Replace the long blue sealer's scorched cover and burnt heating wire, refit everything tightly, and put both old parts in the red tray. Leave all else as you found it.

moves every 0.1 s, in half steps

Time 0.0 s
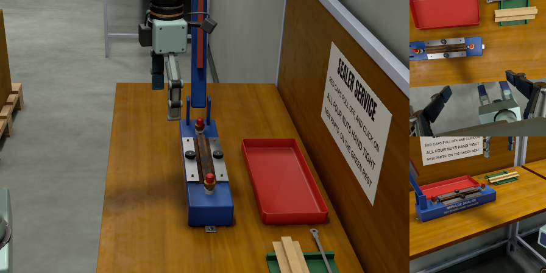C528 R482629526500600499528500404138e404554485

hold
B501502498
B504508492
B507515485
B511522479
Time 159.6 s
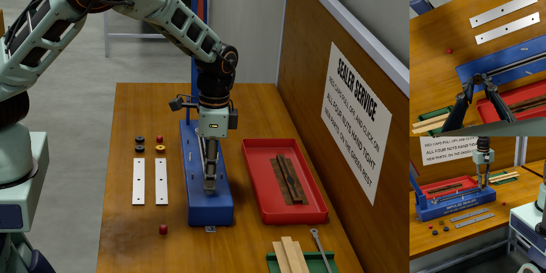C528 R506676534500600500503500600026e455555483

R500498500500576500500
R500500500500602500500
R500500500500616500500
R500500500500618500500
R500500500500616500500
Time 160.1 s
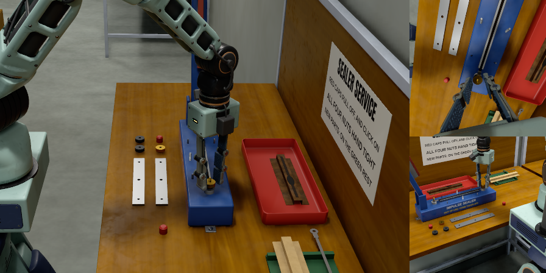C528 R506676534500600500585500552033e452550493

R500500500500616500500
R500500500500616500500
R500500500500616500500
R500500500500616500500
R498500500500618500500
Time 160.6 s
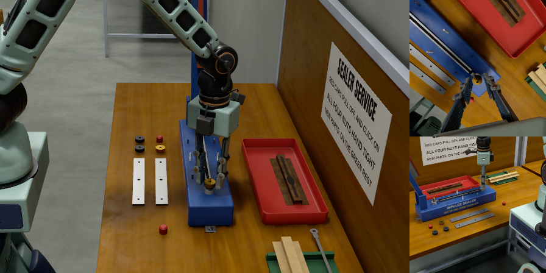C528 R506676534500600500585500447033e449547503

R500500500500616500500
R500500500500614500500
R500500500500616500500
R500500500500616500500
R500500500500618500500e493498520
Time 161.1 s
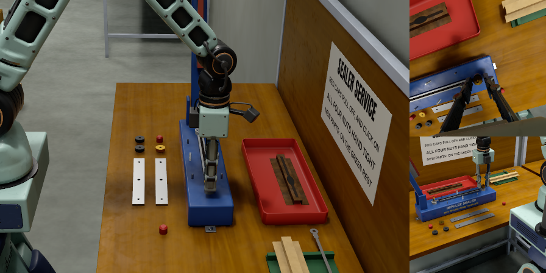C528 R506676534500600500492500400033e446545511

R500500500502616500500
R500500500502616500500
R500500500500616500500
R500500500500616500500
R500500500500616500500
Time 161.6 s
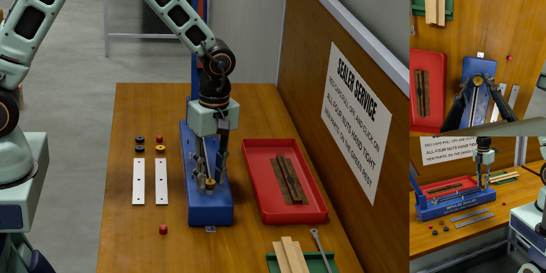C528 R506676534500600500408500462033e445545518

R500500500500616500500
R500500500500616500500
R500500500500618500500
R500500500500616500500
R500500500500616500500
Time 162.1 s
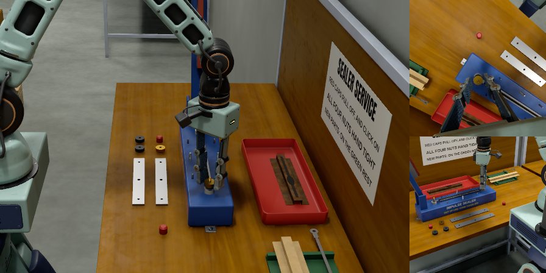C528 R506676534500600500425500566033e443546526

R500502500502606500500
R500502500500568500500
hold
hold
hold
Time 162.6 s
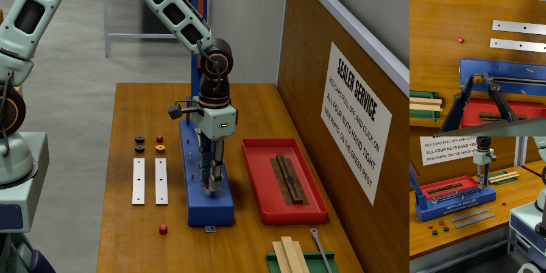C528 R506676534500600500457500590033e442546530

R500500500500480500467
R500500500500458500500
R500500500500426500500
R500498498500398500500
R500498498500386500500
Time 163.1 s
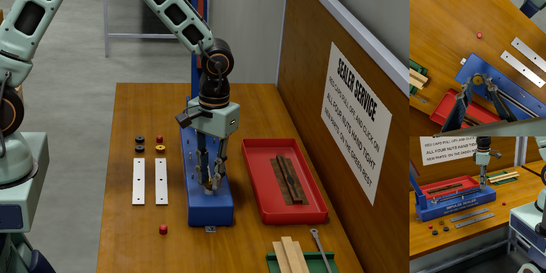C528 R506676534500600500412500547025e443546526

R500498498500384500500e506496466
R500498498500384500500
R500498498500384498500
R502498498500384498500
R502498498498382498500
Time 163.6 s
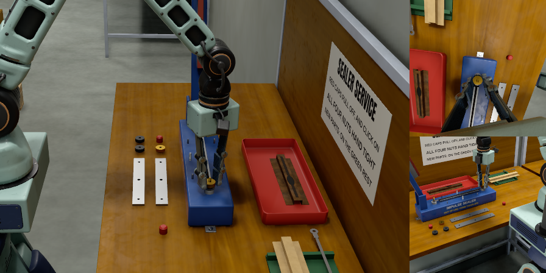C528 R506676534500600500418500443024e445545518

R502498498498382498500
R502498498500384500500
R502498498500382500500
R502498498500382500500
R502498498498382500500e508504467
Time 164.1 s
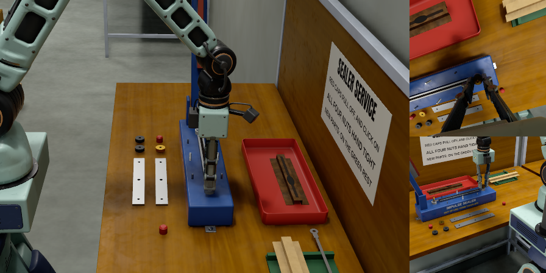C528 R506676534500600500514500401024e446545511

R502498500498382498500
R502498500500384500500
R502498500500384500500
R502498500500384500500
R502498500500384500500
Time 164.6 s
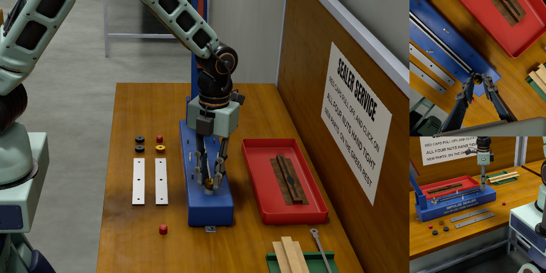C528 R506676534500600500595500468024e449547502

R502498500500382500500
R500498500500384500500
R500498500500384500500e512512461
R500498500500384500500
R500498500500382500500
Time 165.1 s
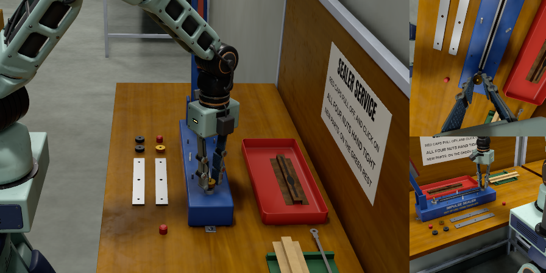C528 R506676534500600500572500570024e452550493

R500500500500382500500
R500500500500382500500
R500500500500392500500
R500500500500434502500
R500500500500476502500
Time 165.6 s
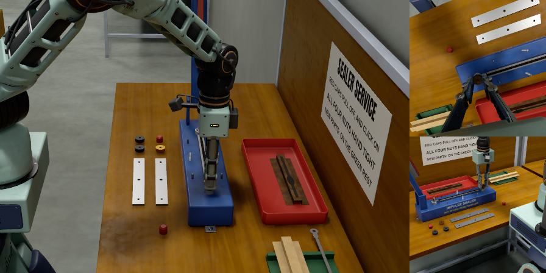C528 R506676534500600500494500600024e455555484

R498500500500496500500
hold
hold
R500498500500520500510
R500498500500544500509
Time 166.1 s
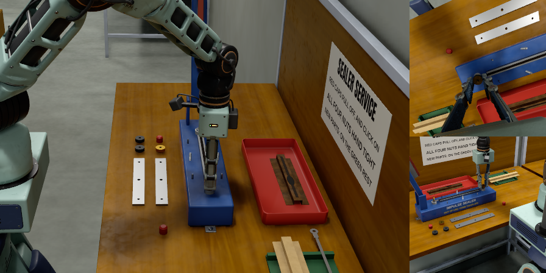C528 R506676534500600500504500600028e455554484

R500498500500574500500
R500500500500600500500
R500500500500616500500e488484535
R500500500500616500500
R500500500500616500500
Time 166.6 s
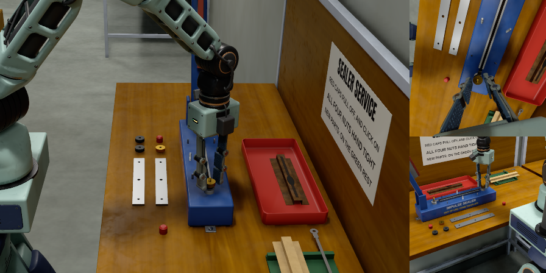C528 R506676534500600500585500553033e452550493

R500498500500618500500
R500498500500616498500
R500500500500616500500
R500500500500616500500
R502500500500616500500
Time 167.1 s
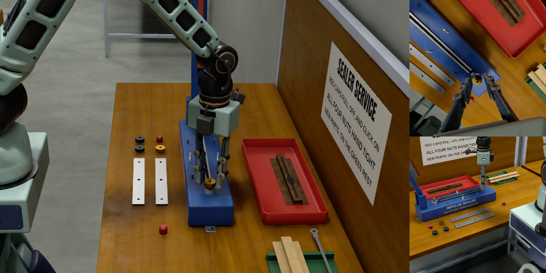C528 R506676534500600500585500448033e448547503

R500500500500618500500
R500500500500616500500
R500500500500616500500
R500500500500616500500
R500500500500616498500
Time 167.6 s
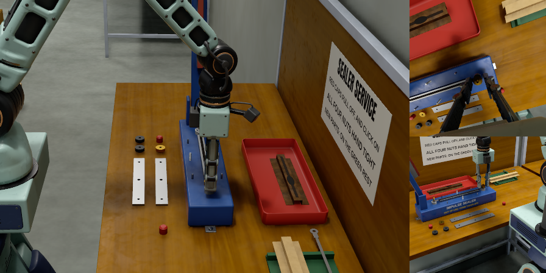C528 R506676534500600500492500400033e446546511

R500500500500616498500
R498500500502616500500
R500500500502616500500
R500500500500618500500
R500500500500616500500
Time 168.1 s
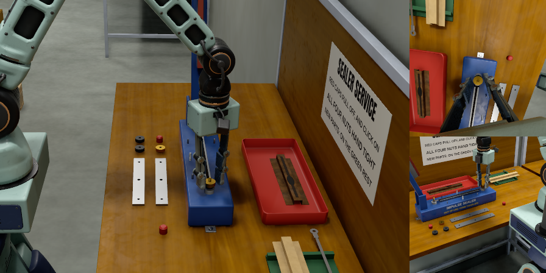C528 R506676534500600500407500462033e444545519

R500500500500616500500e497500518
R500500500500616500500
R500500500502616500500
R498500500502616500500
R500500498500618500500
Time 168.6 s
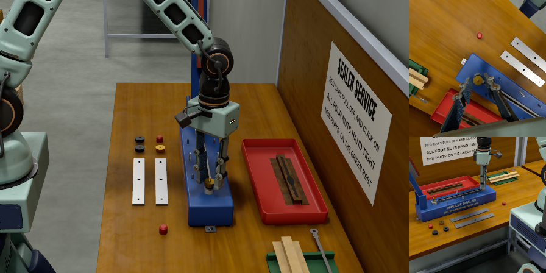C528 R506676534500600500424500565033e443545525

R500502500500610500500
R500502502500568500500
R500500500
hold
hold
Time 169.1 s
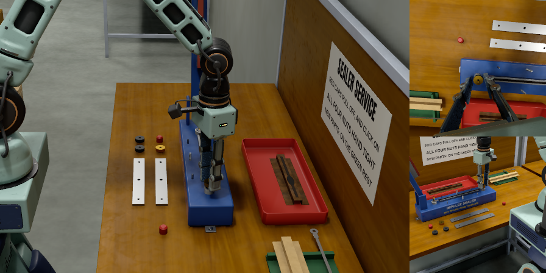C528 R506676534500600500457500590033e442546529

R500500500500480500467
R500500500500458500500
R500500500500426500500
R500500498500398500500
R500500498500386500500
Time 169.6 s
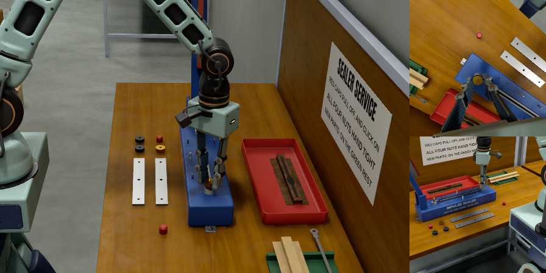C528 R506676534500600500412500547025e443545525

R500500498498384500500
R502500498498384500500
R502500498500382500500
R502500498500382500500
R502500498500382500500
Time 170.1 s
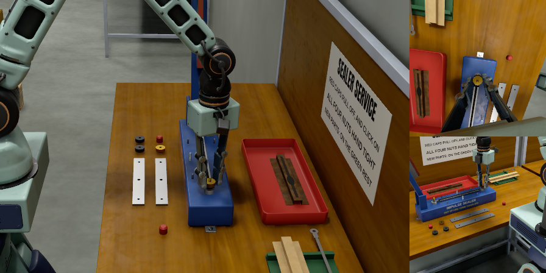C528 R506676534500600500418500442025e445545518

R502500498500382498500
R502498498500384498500
R502498498500384500500e508502467
R502498500500384500500
R502498500500382500500
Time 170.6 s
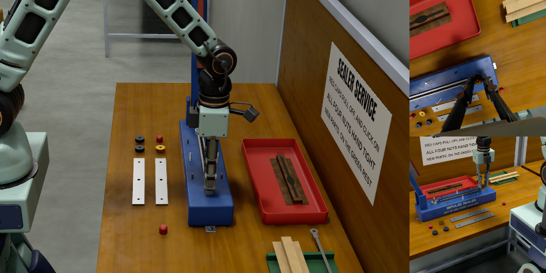C528 R506676534500600500515500401025e446545510

R502498500500384500500
R502498500500384498500
R502500500500384498500
R502500500498382500500
R502500500498382500500e510508465
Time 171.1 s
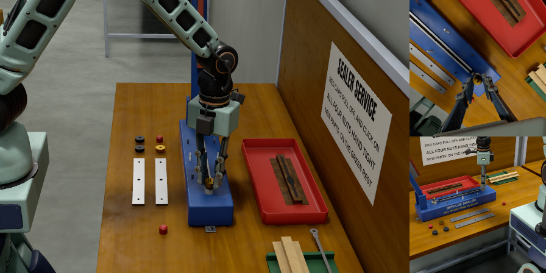C528 R506676534499600500595501469025e449547503

R502500500500384500500
R502500500500384500500
R500500500500384500500
R500500500500384500500
R500500500500384500500
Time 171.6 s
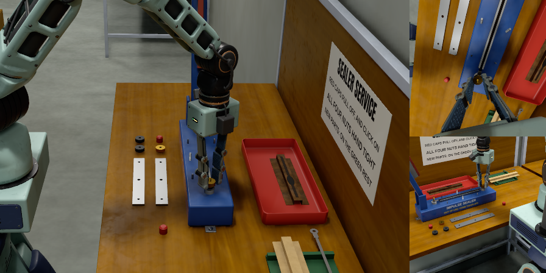C528 R506676534500600500571500570025e451550494

R500500500500382500500
R500500500500384502500e515524453
R500500500500392502500
R500500500500432500500
R500500500500476500500
